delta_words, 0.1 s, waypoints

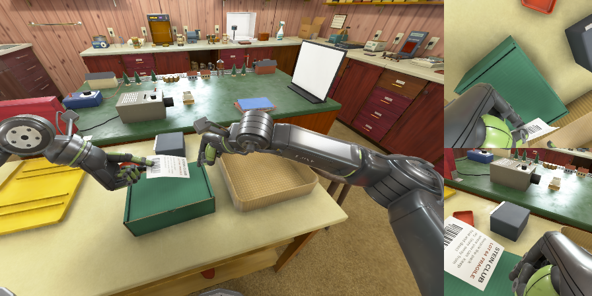R -64 356 334, -43 89 -14, -30 0 95, 0, tips 21 44 80, 18 48 124, 6 43 75, -10 40 66, -22 39 60. L -196 326 297, 91 27 31, 26 -96 9, 0, tips 15 -40 124, 17 -50 125, 6 -45 63, -10 -43 55, -22 -42 51. Base. Head 10 41. Camera 509, 0 66 75, 100 0 0

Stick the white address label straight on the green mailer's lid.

R away 1t500500500i500500500m500500500r500499501l500500500 L right 3 up 1 near 7 tipaway 0t501487495i502512495m500500500r500500500l501501501 B500500500 E500499
